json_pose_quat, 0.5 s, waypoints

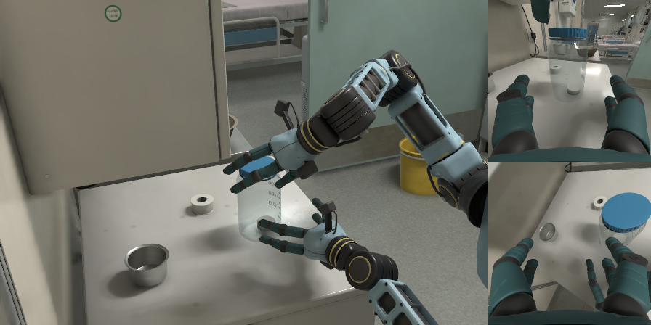R 523 -270 215, 53 -51 -67, -84 -44 -33, 104, tips 19 -60 131, 19 60 131, -19 60 131, -19 -60 131. L 445 -289 86, 26 -96 -7, -97 -26 1, 112, tips 19 66 131, 19 -66 132, -19 -66 132, -19 66 131. Camera 780 525 675, -25 -85 -46, -95 30 -4
{"right": {"position": [0.523, -0.270, 0.215], "rotation": [0.060, 0.747, -0.528, 0.401], "gripper": 0.104, "thumb": [0.019, -0.060, 0.131], "index": [0.019, 0.060, 0.131], "middle": [-0.019, 0.060, 0.131], "ring": [-0.019, -0.060, 0.131]}, "left": {"position": [0.445, -0.289, 0.086], "rotation": [0.416, 0.582, -0.443, 0.541], "gripper": 0.112, "thumb": [0.019, 0.066, 0.131], "index": [0.019, -0.066, 0.132], "middle": [-0.019, -0.066, 0.132], "ring": [-0.019, 0.066, 0.131]}}

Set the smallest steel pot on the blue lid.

{"right": {"position": [0.643, -0.298, 0.134], "rotation": [0.098, 0.793, -0.309, 0.516]}, "left": {"position": [0.420, -0.255, 0.073], "rotation": [0.417, 0.581, -0.443, 0.540], "index": [0.019, -0.067, 0.132], "middle": [-0.019, -0.067, 0.132], "ring": [-0.019, 0.065, 0.132]}}
